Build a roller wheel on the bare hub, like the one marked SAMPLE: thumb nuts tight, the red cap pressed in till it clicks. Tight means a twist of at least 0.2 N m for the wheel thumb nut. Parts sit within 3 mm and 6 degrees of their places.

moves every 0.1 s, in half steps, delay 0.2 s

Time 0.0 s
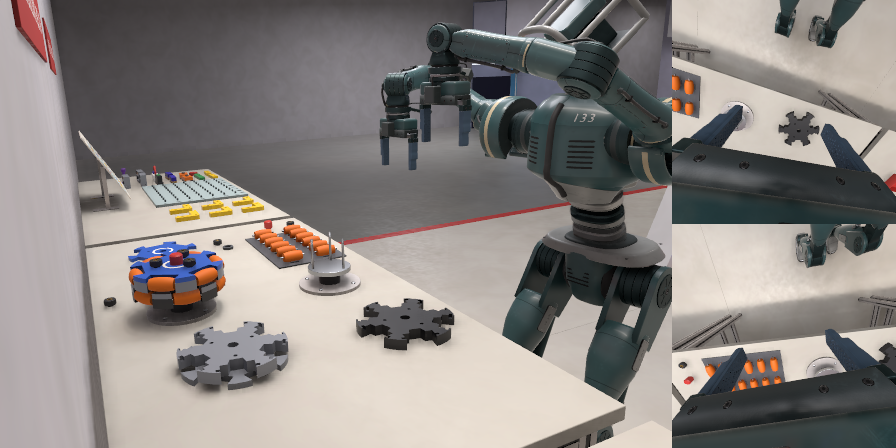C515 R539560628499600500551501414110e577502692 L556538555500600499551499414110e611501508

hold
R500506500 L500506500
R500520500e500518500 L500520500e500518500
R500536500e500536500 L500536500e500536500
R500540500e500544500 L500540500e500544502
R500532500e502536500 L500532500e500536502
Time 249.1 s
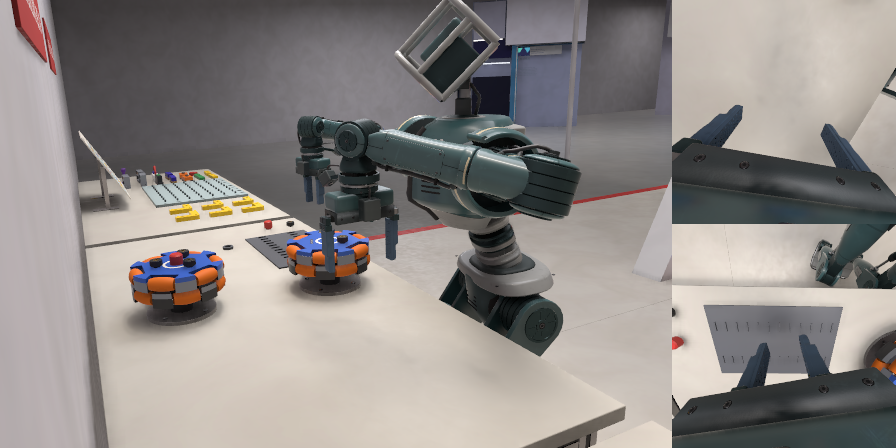C515 R478588650500600499569500427042e526548706 L506580480500600500590500544110e570540445

R464532591500416502500
R464534591500416502500
R462534591502414502500
R460536591502416502500
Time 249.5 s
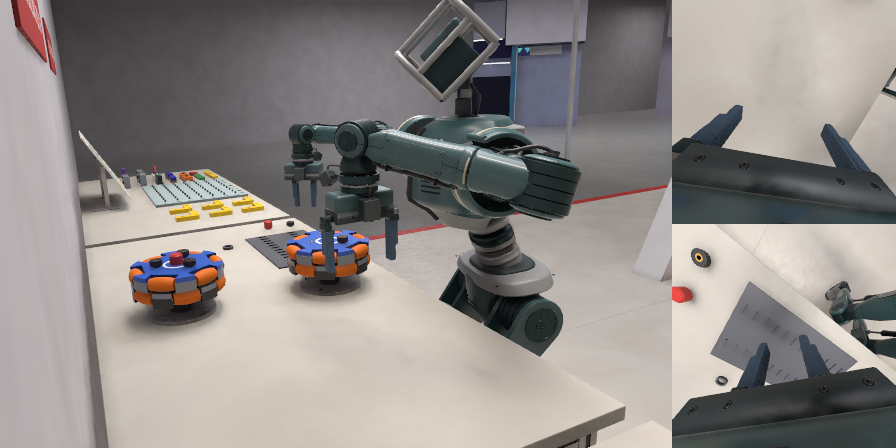C515 R470595669500600499598500480042e534548709 L506580480500600500590500544110e570540445

R460538593500418502500
R460540595500422502500
R462544591500442502500
R464544581500464502500
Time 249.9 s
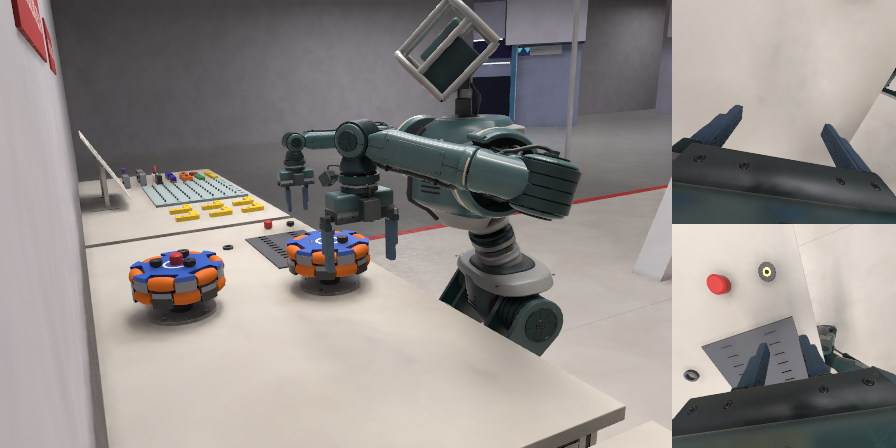C515 R463602689501600500592500540042e535549709 L506580480500600500590500544110e570540445

R474536555502482502500
R484526529
R493514509
hold
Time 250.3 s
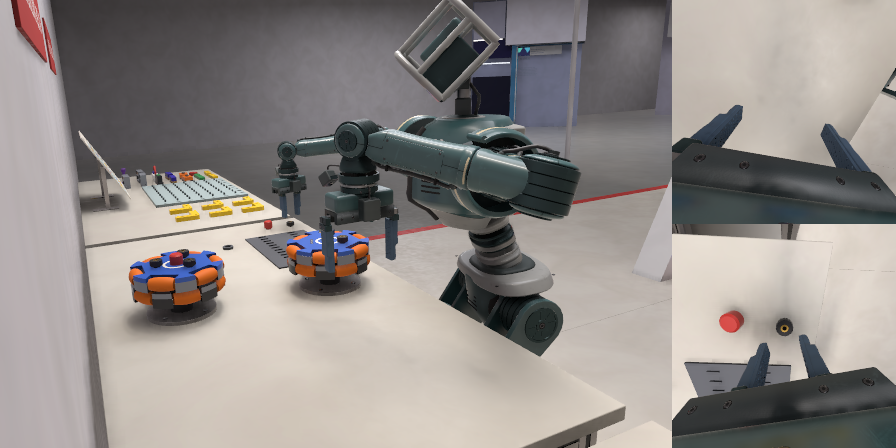C515 R456611706501600500576500565042e531551708 L506580480500600500590500544110e570540445

hold
hold
hold
R499514504
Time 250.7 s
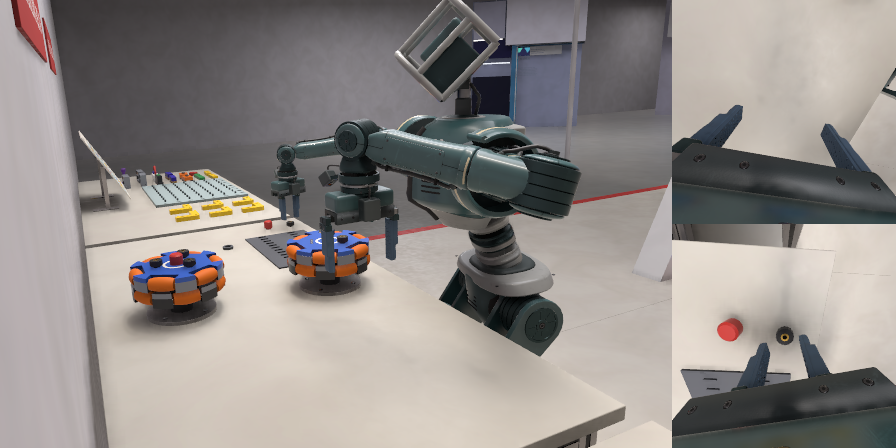C515 R455613707500600500575500566042e530551708 L506580480500600500590500544110e570540445

R499528506
R499534504498500500500
R498528500
R500516500
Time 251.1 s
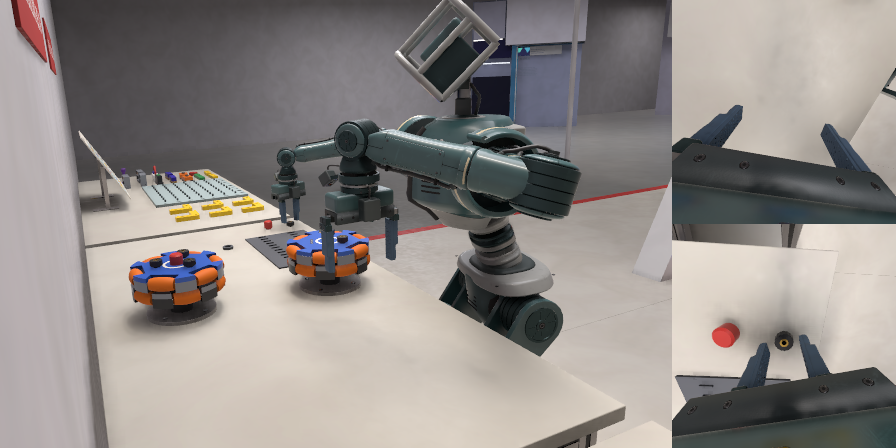C515 R455617708500600500576500566042e530551708 L506580480500600500590500544110e570540445

hold
hold
R500500502500500500460
R500500500500500500460
R500500500500500500460
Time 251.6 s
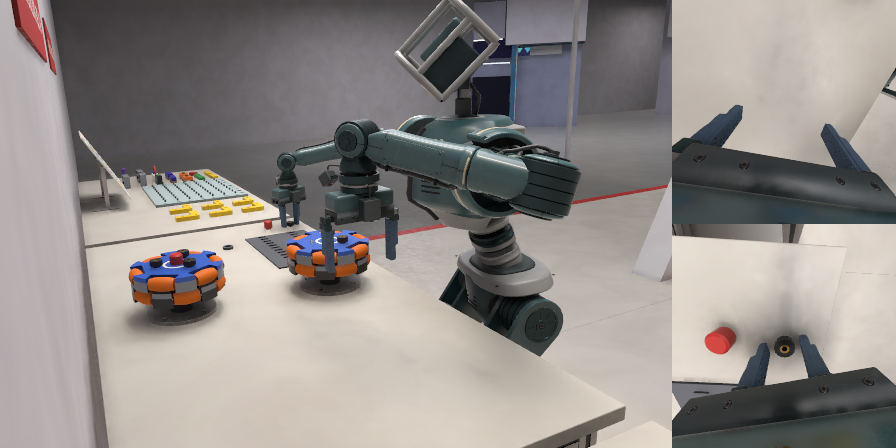C515 R455619708500600500575500566042e529552707 L506580480500600500590500544110e570540445

hold
hold
hold
hold
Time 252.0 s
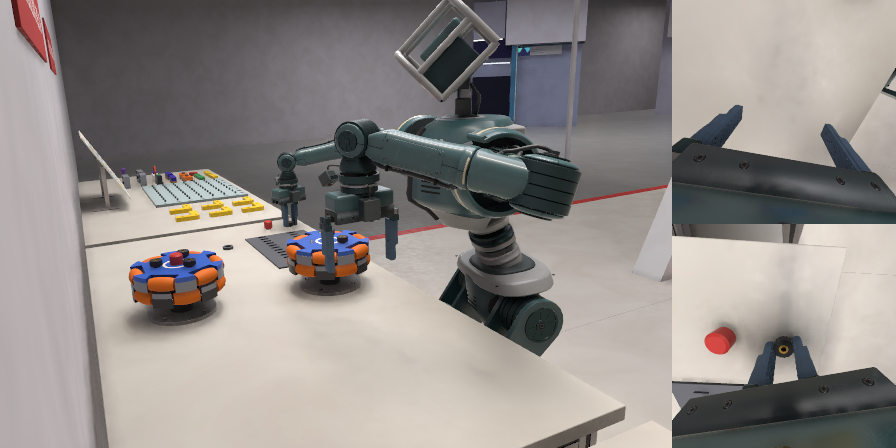C515 R455619708500600500575500566025e529552707 L506580480500600500590500544110e570540445

hold
R502482498
R502462488
R508442458500490500500
R513436427500478500500
R518442406500468500500
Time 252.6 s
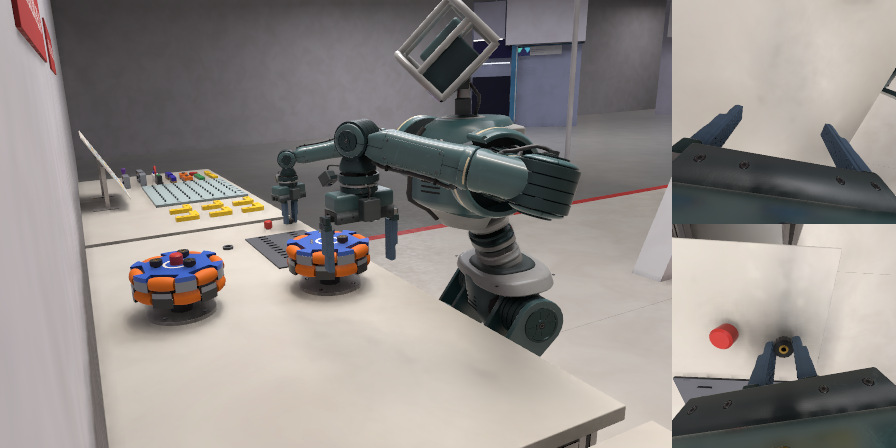C515 R455616707500600500575500566024e530551708 L506580480500600500590500544110e570540445

R520452398500460498500
R520462392500454498500
R519466388498450500500
R521470387498448500500
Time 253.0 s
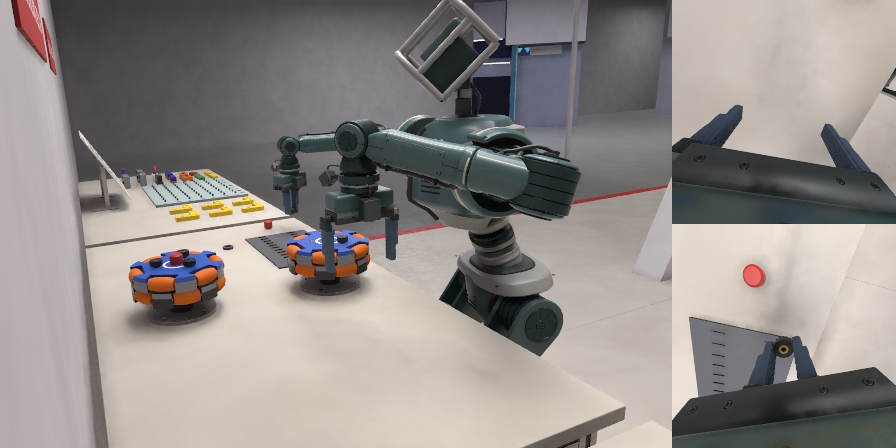C515 R459604689500600500560500580024e532550708 L506580480500600500590500544110e570540445

R523472387498448498500
R523474387500446498500e453500481
R521476387500446500500e445498474
R521478387500446500500e440498469
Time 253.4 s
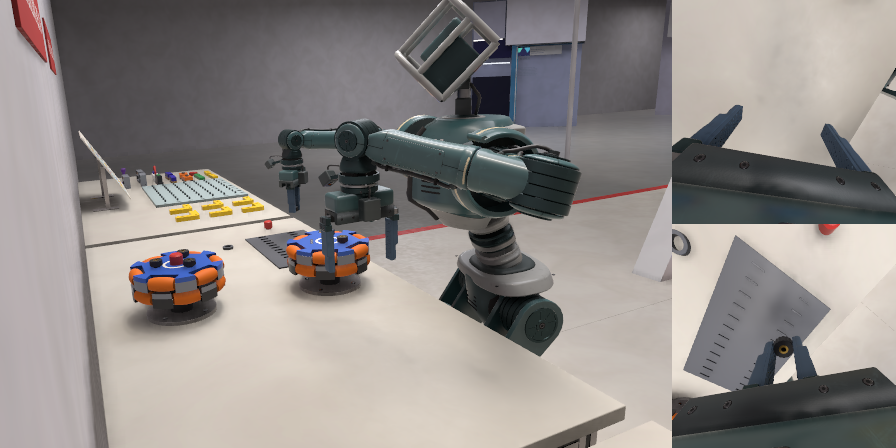C515 R463597666499600500526500597024e526551706 L506580480500600500590500544110e570540445

R521480385498446500500
R521482387498446500500
R521484387498446500500
R523484387500446500500
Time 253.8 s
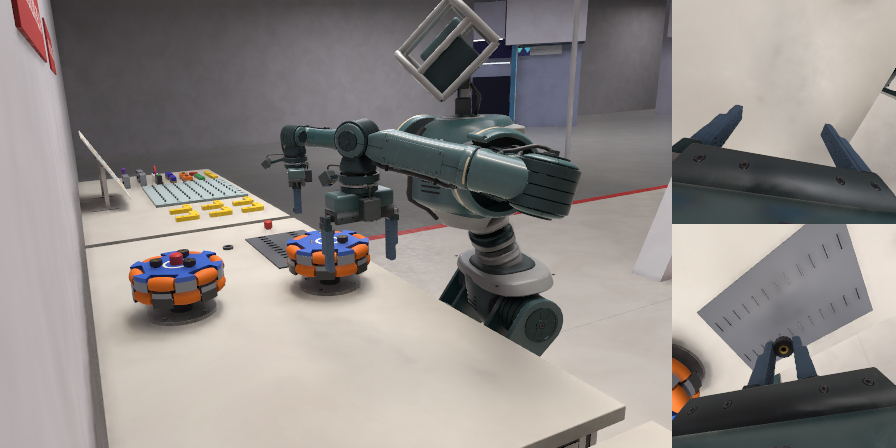C515 R467592641499600500486500599024e513550699 L506580480500600500590500544110e570540445

R523484385500448500500e426494427
R521486385500448500500e428490416
R521488387500450500500e434490411
R521490387498452500500
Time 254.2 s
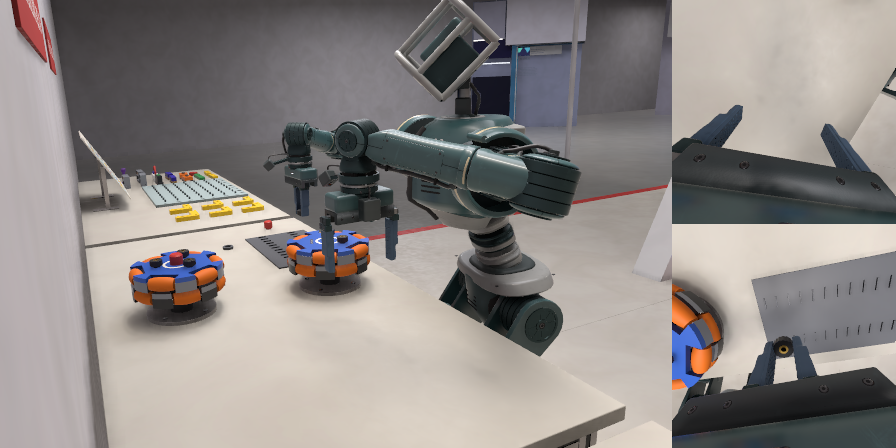C515 R472588617499600500449500586024e498550686 L506580480500600500590500544110e570540445

R523490385498452500500
R521492385498456500500
R521496387500462500500
R519500390500476500500
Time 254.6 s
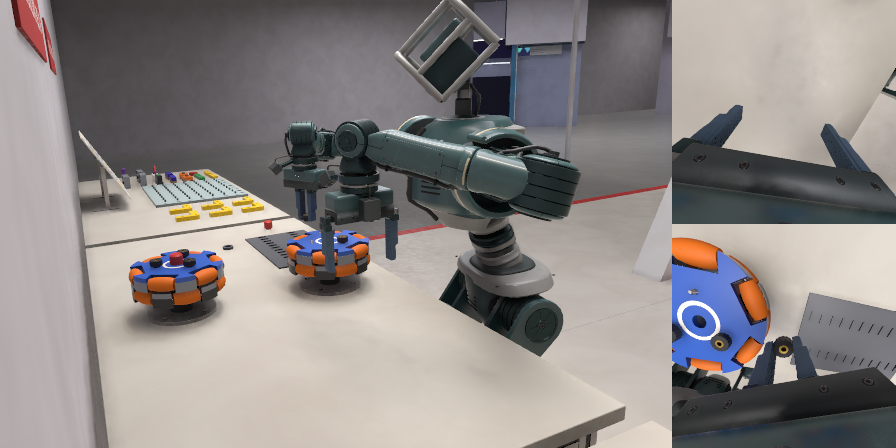C515 R476586593499600500421499562024e485549665 L506580480500600500590500544110e570540445

R518502398e483492405
R515508427e492496436
R508510458e497502466
R501510484e500504486
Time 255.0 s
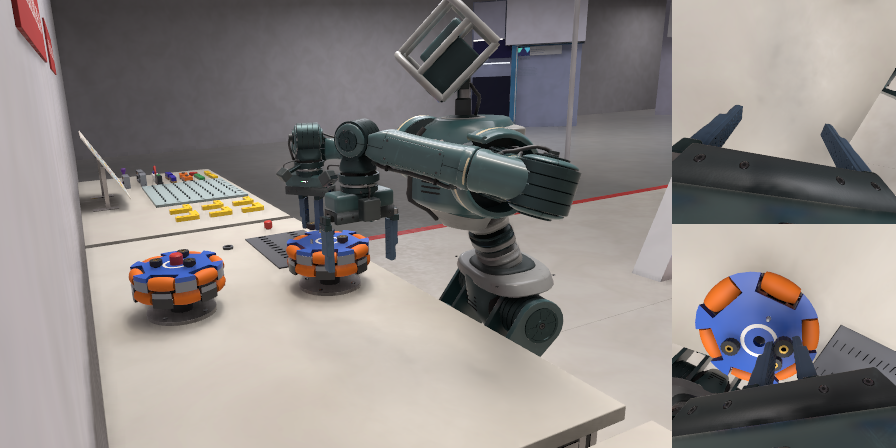C515 R481586569500600500411499546024e479547642 L506580480500600500590500544110e570540445

hold
R500500500
hold
hold
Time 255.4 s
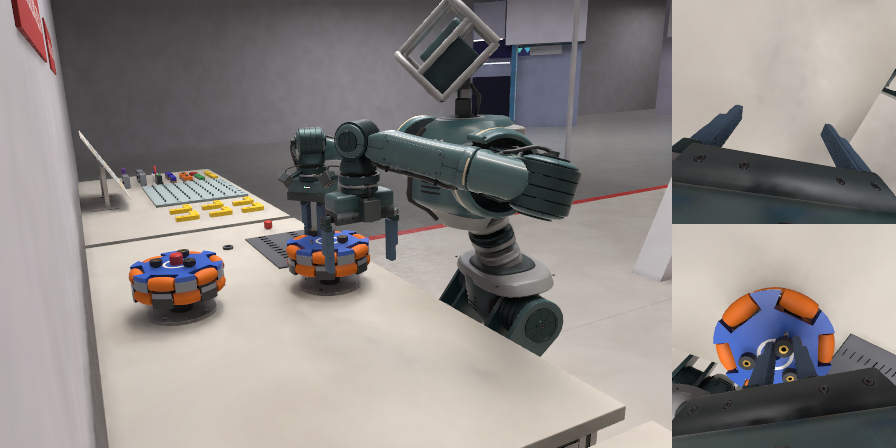C515 R482588564499600500411499546024e478548637 L506580480501600500590500544110e570540445

R500500500
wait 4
R498500500
R496500499
R493500497
R493502497
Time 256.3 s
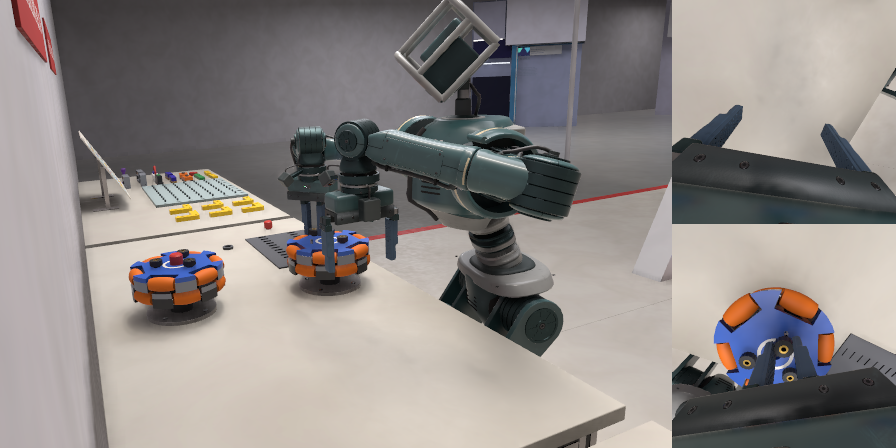C515 R482587564499600500411499546024e478548637 L506580480500600500590500544110e570540445

R493502497
R495502497
R498502498
R498506500
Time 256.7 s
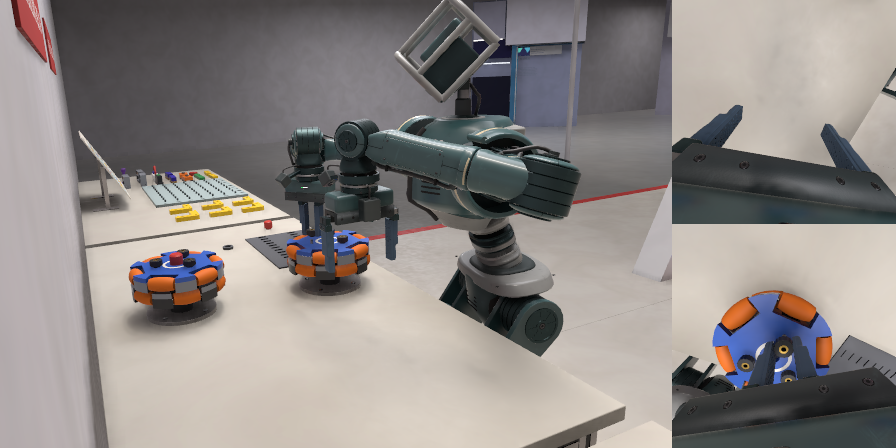C515 R480587563499600500411499546024e478548637 L506580480500600500590500544110e570540445

R498508500
R500510500
R500510500
R500510500
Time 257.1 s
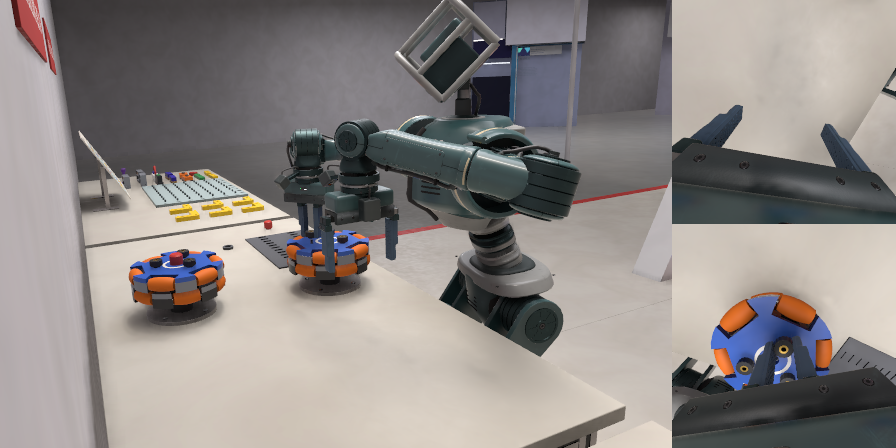C515 R480589563499600500411499546024e478548637 L506580480500600500590500544110e570540445

R500510500
R500508500
R500504500
hold
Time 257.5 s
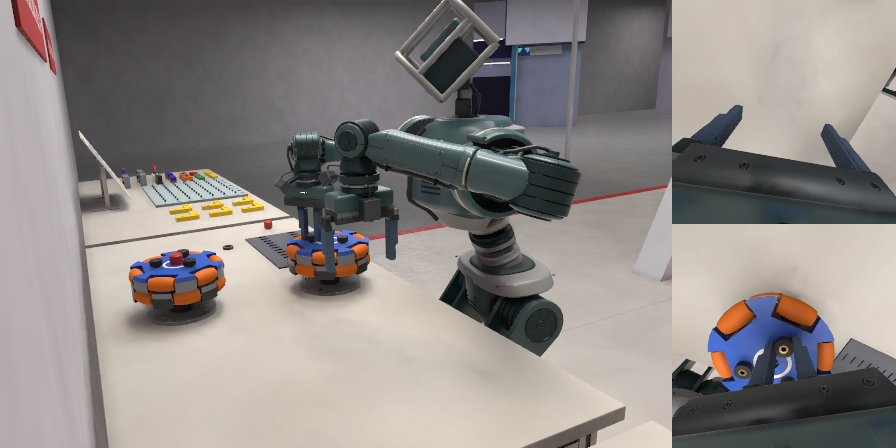C515 R480591563499600500411499546024e478549637 L506580480500600500590500544110e570540445

hold
R500504500500546500500
R500504500500592500500
R500504500500610500500
R500504502502610500500e500494498
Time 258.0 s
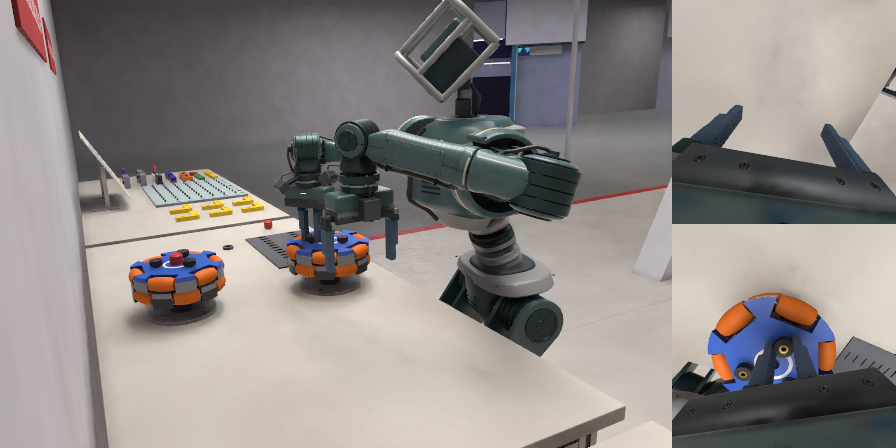C515 R480591563500600500417500556024e478550637 L506580480500600500590500544110e570540445

R500504502502612500500
R500504502502612500500
R500504502502612500500
R502504502500612500500
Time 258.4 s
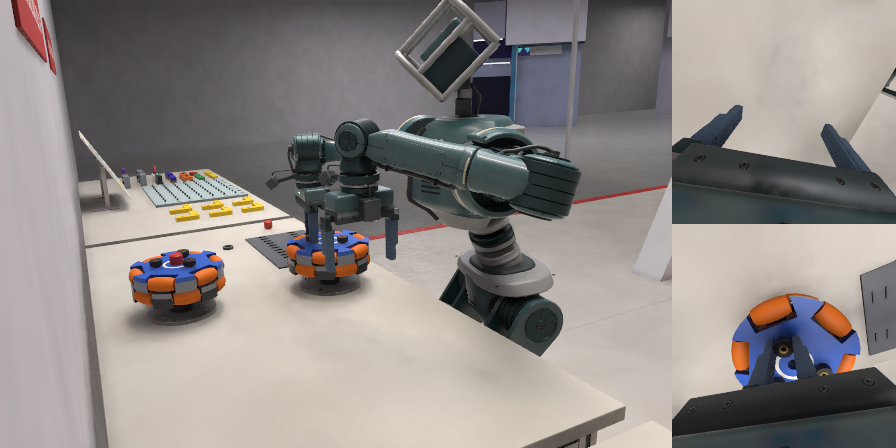C515 R480591563499600500483500599024e478549637 L506580480500600500590500544110e570540445

R503504504502614500500
R503504504502612498500e500496498
R503504504500612498500
R503504504500612498500
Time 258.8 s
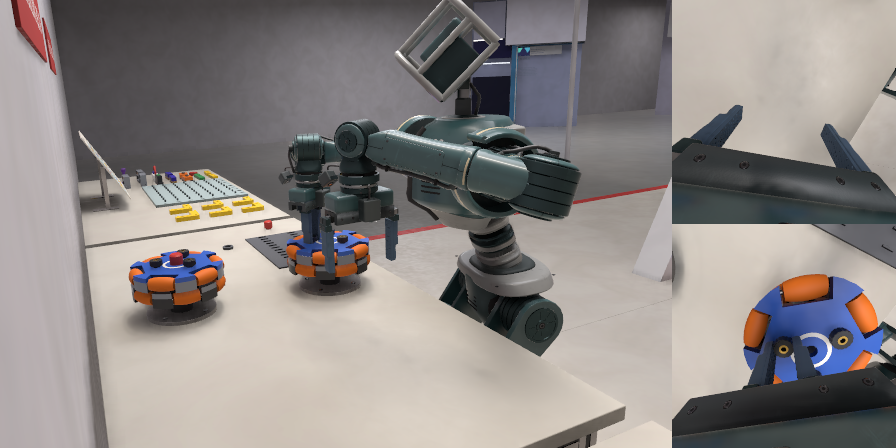C515 R480591562499600500560501580024e478550637 L506580480500600500590500544110e570540445

R505504503500612498500
R505504503502612498500
R505504503500612498500e500498500
R504504501500612498500
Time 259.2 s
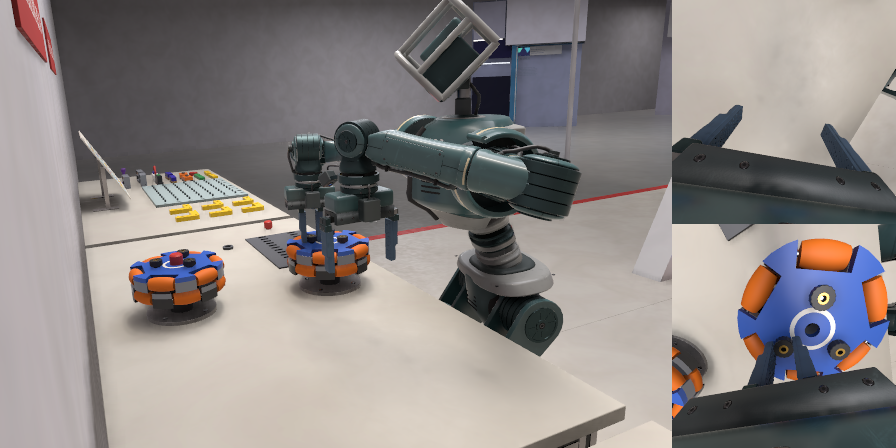C515 R480591562498600500599502512024e478549636 L506580480500600500590500544110e570540445

R504504501500612498500
R506504501500610498500
R506504501500612498500e498500500
R506504501500612498500
